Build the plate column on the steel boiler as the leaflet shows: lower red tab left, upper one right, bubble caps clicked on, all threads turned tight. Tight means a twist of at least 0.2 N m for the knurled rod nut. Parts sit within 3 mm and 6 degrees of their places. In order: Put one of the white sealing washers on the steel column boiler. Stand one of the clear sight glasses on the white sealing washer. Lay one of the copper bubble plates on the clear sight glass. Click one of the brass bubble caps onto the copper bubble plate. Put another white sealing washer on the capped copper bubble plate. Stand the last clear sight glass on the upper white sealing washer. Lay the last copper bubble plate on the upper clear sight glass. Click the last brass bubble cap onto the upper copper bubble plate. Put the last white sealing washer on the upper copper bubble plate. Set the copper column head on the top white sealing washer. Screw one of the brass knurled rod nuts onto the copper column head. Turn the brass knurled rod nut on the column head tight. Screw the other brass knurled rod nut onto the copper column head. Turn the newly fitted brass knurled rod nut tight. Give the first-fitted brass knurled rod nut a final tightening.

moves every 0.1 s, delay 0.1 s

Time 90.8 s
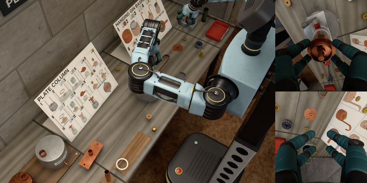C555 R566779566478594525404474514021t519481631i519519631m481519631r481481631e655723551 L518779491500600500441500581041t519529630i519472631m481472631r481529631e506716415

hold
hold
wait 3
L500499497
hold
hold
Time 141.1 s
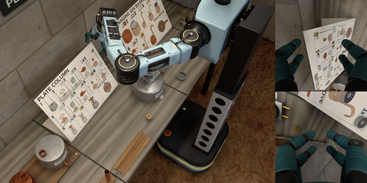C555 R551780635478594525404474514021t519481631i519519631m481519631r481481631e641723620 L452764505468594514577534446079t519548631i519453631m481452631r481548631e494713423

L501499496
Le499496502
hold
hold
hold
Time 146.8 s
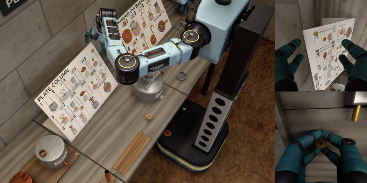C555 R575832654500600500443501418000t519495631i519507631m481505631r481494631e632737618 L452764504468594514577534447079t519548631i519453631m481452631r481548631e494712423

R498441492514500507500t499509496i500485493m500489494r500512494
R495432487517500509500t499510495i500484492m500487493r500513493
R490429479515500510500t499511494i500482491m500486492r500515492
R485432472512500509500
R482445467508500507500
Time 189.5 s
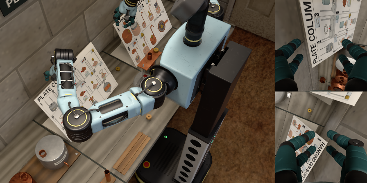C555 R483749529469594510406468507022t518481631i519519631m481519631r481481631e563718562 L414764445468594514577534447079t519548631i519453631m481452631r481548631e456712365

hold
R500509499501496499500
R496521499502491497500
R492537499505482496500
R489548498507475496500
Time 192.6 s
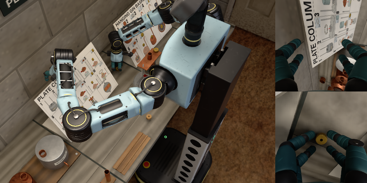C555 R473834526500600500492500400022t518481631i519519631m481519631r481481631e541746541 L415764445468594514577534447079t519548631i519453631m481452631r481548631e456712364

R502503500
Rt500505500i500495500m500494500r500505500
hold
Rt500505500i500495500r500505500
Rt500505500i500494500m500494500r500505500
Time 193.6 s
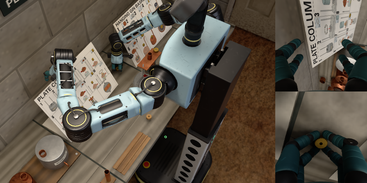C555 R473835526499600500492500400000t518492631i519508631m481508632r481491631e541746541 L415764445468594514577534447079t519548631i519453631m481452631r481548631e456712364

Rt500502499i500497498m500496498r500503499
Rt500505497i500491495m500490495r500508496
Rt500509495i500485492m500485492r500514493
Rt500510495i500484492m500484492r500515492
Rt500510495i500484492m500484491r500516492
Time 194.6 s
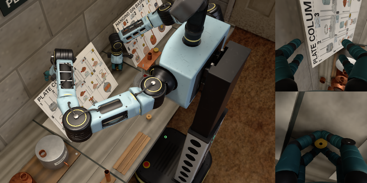C555 R473834526499600500492500400000t519494630i519505631m481504631r481493631e541744542 L415764445468594514577534447079t519548631i519453631m481452631r481548631e456711364

R502452499502500507500
R504439496504500515500
R505429493506500522500
R507422489506500524500
R507419485505500522500e529470525
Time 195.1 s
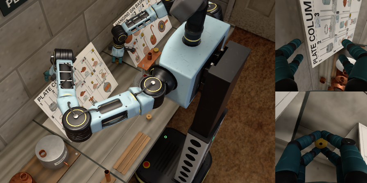C555 R474813525483598505491504400000t519494630i519505631m481504631r481493631e551735554 L415764445468594514577534447079t519548631i519453631m481452631r481548631e456711364

R507418482503499515500e517469517
R506419479500499508500e507469511
R506420476498499502500e497469505
R507421473497500499500e489469500
R508423470496499497500e486470498
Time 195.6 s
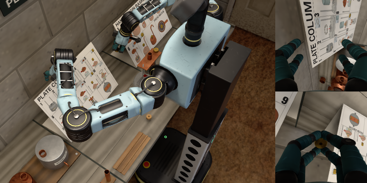C555 R475781518467594507491504400000t519494630i519505631m481504631r481493631e555723559 L415764445468594514577534447079t519548631i519453631m481452631r481548631e456712364

R508427469496499497500e483471495
R508435471497499499500
R507444474
R506457480499500501500
R505469486500500502500
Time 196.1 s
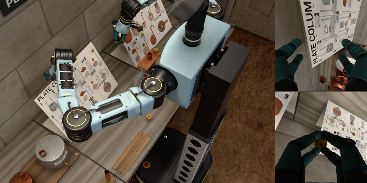C555 R478755507468595503492501400000t519494630i519505631m481504631r481493631e550713557 L415764445468594514577534447079t519548631i519453631m481452631r481548631e456712364

R503481492
hold
hold
hold
hold
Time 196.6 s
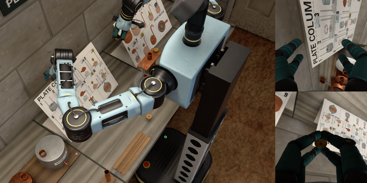C555 R479749504467594503492500400000t519494630i519505631m481504631r481493631e549711557 L415764445468594514577534447079t519548631i519453631m481452631r481548631e456712364

B499500500
B491500500
B476500500
B461500500
B451500500
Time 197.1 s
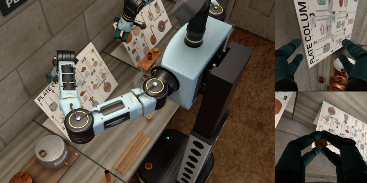C555 R483750501467594503492500400000t519494630i519505631m481504631r481493631e553711554 L419765442469594514578533446079t519548631i519453631m481452631r481548631e460712362

B448500501
B451500501
B461500500
B477500500
hold
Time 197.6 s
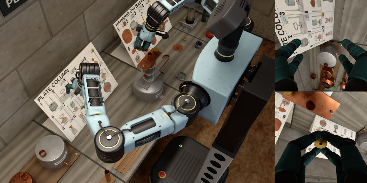C555 R506748485466594504492501400000t519494630i519505631m481504631r481493631e575711539 L442763426468594514577535447079t519548631i519453631m481452631r481548631e483712347

hold
hold
hold
hold
hold
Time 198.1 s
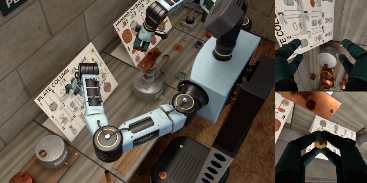C555 R505749486467594503492500400000t519494630i519505631m481504631r481493631e575711539 L441764427468594514577534447079t519548631i519453631m481452631r481548631e483712347

hold
hold
R501501500501495499500 L500500501
R503501498503489498500
R504502495506481497500
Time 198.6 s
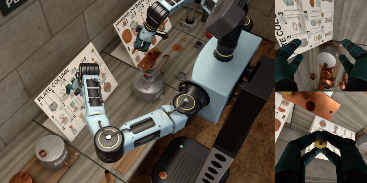C555 R505749486467594503494501400000t519494630i519505631m481504631r481493631e575711539 L441764427468594514578534447079t519548631i519453631m481452631r481548631e483712347

R505503494508474495500
R504504494510467494500
R504505494511461493500
R503505494511458492500
R504505494511456492500
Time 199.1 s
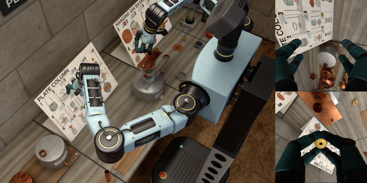C555 R506751484474597502540513409000t519494630i519505631m481504631r481493631e572710538 L441764427468594514577534447079t519548631i519453631m481452631r481548631e483712347

R504505494510455492500
R504505494509454492500e492498495
R504506495508454492500e493496495
R503506495507454493500e493497495
R503506496506454493500e493500495
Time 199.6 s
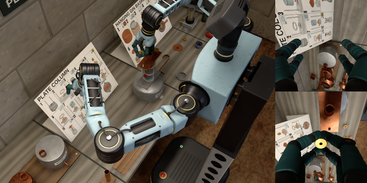C555 R507754481484599501587515452000t519494630i519505631m481504631r481493631e569710535 L441764427468594514577534447079t519548631i519453631m481452631r481548631e483712347

R503505496505454493500
R503506496505453493500
R503507496504453493500
R503508497503454493500
R503510497502456493500
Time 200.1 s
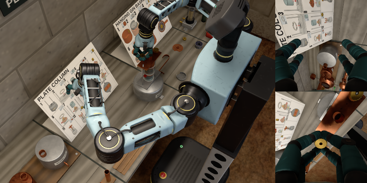C555 R508756480494600500599506514000t519494630i519505631m481504631r481493631e566711533 L441764427468594514577534447079t519548631i519453631m481452631r481548631e483712347

R503512498501461494500
R502514499500468496500
R502516499500479498500
R502518500500489499500e498506498
R502514500
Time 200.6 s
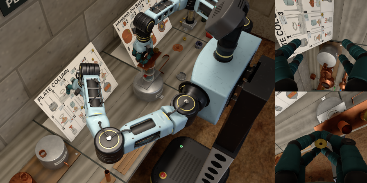C555 R508762479500600500585500552000t519494630i519505631m481504631r481493631e564714532 L441764427468594514577534447079t519548631i519453631m481452631r481548631e483712347

hold
hold
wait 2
R503500500
R504500500
R504502500
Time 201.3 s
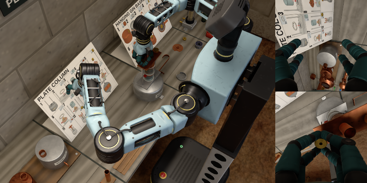C555 R509764479500600500585500553000t519494630i519505631m481504631r481493631e564714532 L441764427468594514577534447079t519548631i519453631m481452631r481548631e483712347

R503504500
R502507500
R502508500
R502508500
R502508500
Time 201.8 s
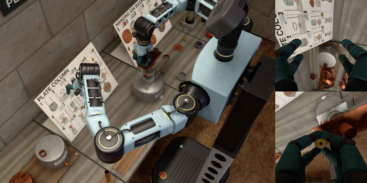C555 R509767479500600500585500553000t519494630i519505631m481504631r481493631e564716532 L441764427468594514577534447079t519548631i519453631m481452631r481548631e483712347

R501507500t500508496i500487493m500487493r500513493
hold
R501502501r500513494
Rt500507497i500488495m500488494r500511495
Rt500506497i500489495m500489494
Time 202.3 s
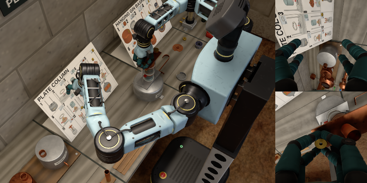C555 R509769479500600500585500553000t519494630i519506631m481504631r481493631e564716532 L441764427468594514577534447079t519548631i519453631m481452631r481548631e483712347

Rt500507497i500488494m500488494r500512494
Rt500508496i500486493m500486493r500514493
Rt500510496i500484492m500485492r500515492
R501500501500504500500
R501500501500524500500
R501500500500548500500
R501500500500567500500e499501499
R501501500500576500500
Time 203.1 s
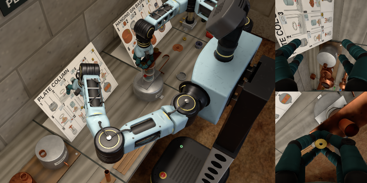C555 R509769479500600500599500516000t519495631i519505631m481505631r481494630e564717532 L441764427468594514577534447079t519548631i519453631m481452631r481548631e483712347

R501501500500579500500m500484492
R501500500500581500500e500502500
R501500500500581500500
R501500500500581500500
R501500500500581500500e500502500
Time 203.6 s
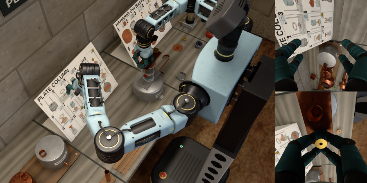C555 R509769479500600500568500427000t519495631i519505631m481505631r481494630e564717532 L441764427468594514577534447079t519548631i519453631m481452631r481548631e483711347

R501500500499581500500
R501500500499581500500
R501501500499581500500e500501500
R501501500500581500500
R502500500500581500500
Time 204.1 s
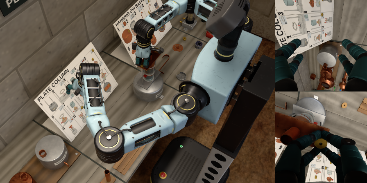C555 R509769479500600500455500411000t519494631i519505631m481504631r481494630e564718532 L441764427468594514577534447079t519548631i519453631m481452631r481548631e483712347

R502500500500581500500
R502500500500581500500
R502501500500581500500e500502500
R502500500500581500500
R502500500500581500500
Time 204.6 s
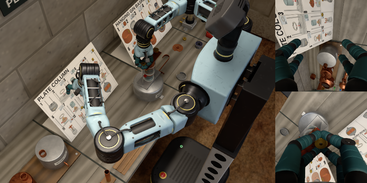C555 R509769479500600500400500500000t519494631i519505631m481504631r481494630e564719532 L441764427468594514577534447079t519548631i519453631m481452631r481548631e483712347

R502500500500581500500
R501500500500581501500
R501500500500581501500e501504500
R502501500500580501500
R502501500500580500500
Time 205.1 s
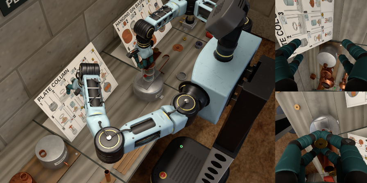C555 R509769479500600500455500589000t519495631i519505631m481505631r481494630e564721531 L441764427468594514577534447079t519548631i519453631m481452631r481548631e483712347

R501501500500581500500e500505499
R501500500500577500500i500485492
R501500500500557500500t500505497i500490495m500490494r500510495
Rt500497499i500501498m500501498r500500498
Rt500492500i500508500m500509500r500493500
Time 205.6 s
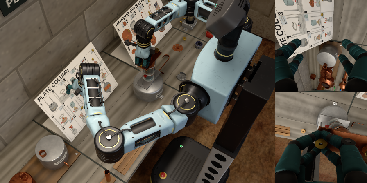C555 R509769479500600500542500591000t519493630i519506630m481505631r481493630e564723531 L441764427468594514577534447079t519548631i519453631m481452631r481548631e483711347

Rt500492501i500509501m500509501r500492501
Ri500509501m500508501
Ri500505501
Ri500502500
R502500500
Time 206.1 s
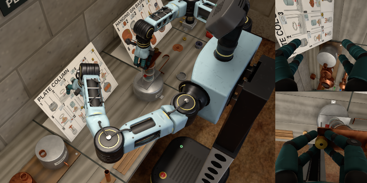C555 R509769479500600500546500589013t519486631i519515631m481515631r481486631e564723531 L441764427468594514577534447079t519548631i519453631m481452631r481548631e483711347

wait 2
R502499500500476500500
R502499500500451501500e500495501
R502499500500431501500
R501500501500423500500
R501500501500420500500
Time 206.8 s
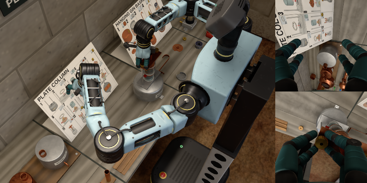C555 R509769478500600500497500600013t519486631i519515631m481515631r481486631e564722531 L441764427468594514577534447079t519548631i519453631m481452631r481548631e483712347

R501499501500419500500e500494501
R502499500500418500500
R502499500500418500500
R502500500500418500500
R501499500500418500500
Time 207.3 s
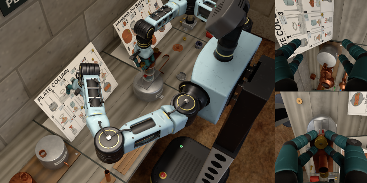C555 R509769479500600500409500542013t519486631i519515631m481515631r481486631e564720532 L441764427468594514577534447079t519548631i519453631m481452631r481548631e483712347

R501499501500418500500e500496500
R501499500500419500500
R502500500500419500500
R502500500500419500500
R502500500500418500500e499494500
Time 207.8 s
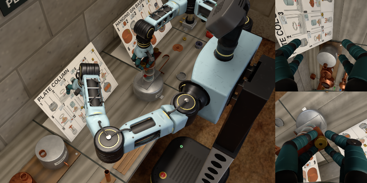C555 R509769479500600500423500437013t519486631i519515631m481515631r481486631e564719532 L441764427468594514577534447079t519548631i519453631m481452631r481548631e483711347

R501499501500418500500
R501499501500418500500
R501499500500418500500
R502499500500418500500
R502499500500419500500
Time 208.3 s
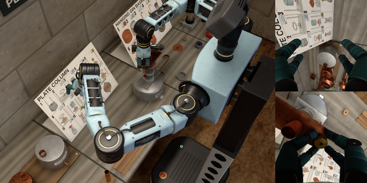C555 R509769479500600500523500403013t519486631i519515631m481515631r481486631e564718532 L441764427468594514577534447079t519548631i519453631m481452631r481548631e483712347

R502499500500419500500e500497500
R501499500500419501500
R501500500500418501500
R502500500500418501500t500505500i500496500m500495500r500505500
R502500500500418500500
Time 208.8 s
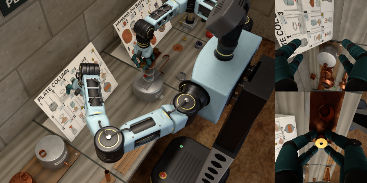C555 R509769479500600500598500478013t519486631i519515631m481515631r481486631e564717532 L441764427468594514577534447079t519548631i519453631m481452631r481548631e483711347

R502499501500422500500t500506500i500496500m500495500r500505500e499495500
R502499501500443500500t500506500i500496500m500495500r500505500
R501499501500467501500t500506500i500496500m500495500r500505500
R501499500i500496500m500495500r500505500
Ri500495500m500496500r500501500
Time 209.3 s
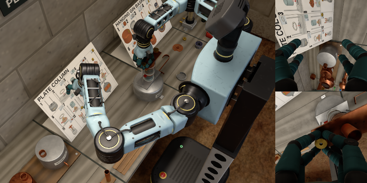C555 R509769479500600500583500556000t519494632i519509631m481508631r481492631e564716532 L441764427468594514577534447079t519548631i519453631m481452631r481548631e483712347

Rt500502499i500498499m500497499r500503499
Rt500506497i500492497m500492496r500509496
R502500500500504500500t500508496i500489495m500488494r500513494
R502500500500525500500t500509496i500488495m500487494r500514494
R502499500500549500500i500488494
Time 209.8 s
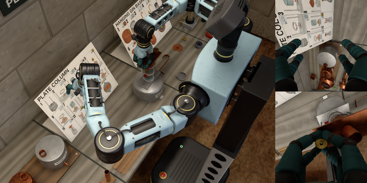C555 R509769479500600500583500556000t519496631i519508631m481506631r481494631e564716532 L441764427468594514577534447079t519548631i519453631m481452631r481548631e483712347

R502499500500568500500r500512494
R502499500500577500500t499509495i500487493m500486493r500514493
R502500500500580500500t499510495i500486493m500485492r500515492e499500499
R502500500500581500500t499511494i500484492m500483491r500517491
R502500500500582500500
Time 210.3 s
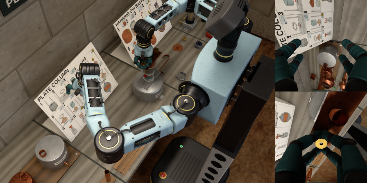C555 R509769479500600500595500468000t519496631i519507631m481506631r481495631e564717532 L441764427468594514577534447079t519548631i519453631m481452631r481548631e483712347

R501499500500582500500
R501499500500582500500
R501499500500582500500r500516491e499502499
R501499500499582500500
R501499500499582500500
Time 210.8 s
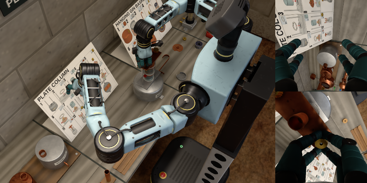C555 R509769479500600500512500401000t519496631i519507631m481506631r481495631e564718532 L441764427468594514577534447079t519548631i519453631m481452631r481548631e483712347

R501499500499582500500
R501500500500581500500e500501500
R501500500500581500500
R501499500500582500500
R501499500500582500500
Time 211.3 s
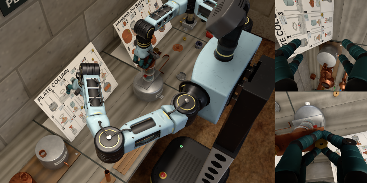C555 R509769479500600500416500445000t519496631i519507631m481506631r481495631e564719532 L441764427468594514577534447079t519548631i519453631m481452631r481548631e483712347

R501500500500582500500e500502500
R501500500500582500500
R501499500500582500500
R501499500500582500500
R501499500500582500500
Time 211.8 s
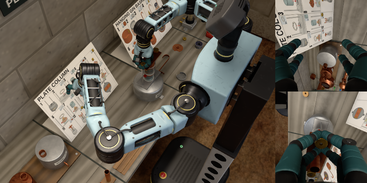C555 R509769479500600500414500552000t519496631i519507631m481506631r481495631e564720532 L441764427468594514577534447079t519548631i519453631m481452631r481548631e483712347

R501500500500582501500e501504500
R502500500500581501500
R501500500500581500500
R501500500500577500500i500485493m500484492e499502499
R501499500500557500500t500506497i500490495m500489495r500510495
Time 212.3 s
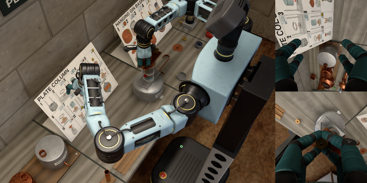C555 R509769479500600500508500600000t519496631i519507631m481506631r481495631e564722531 L441764427468594514577534447079t519548631i519453631m481452631r481548631e483712347

R502499500500533500500t500496499i500500498m500500498r500499498
Rt500490500i500507500m500508500r500492500
R501500500500505500500m500508500r500491500
Rt500493501i500507501
hold
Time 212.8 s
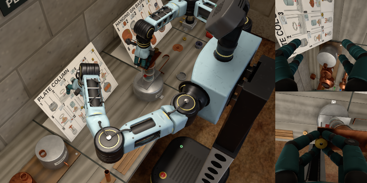C555 R509769479500600500546500589009t519487631i519512631m481512631r481488631e564722531 L441764427468594514577534447079t519548631i519453631m481452631r481548631e483712347

hold
R502499501
hold
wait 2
R502500500500475500500
R502500500500450500500
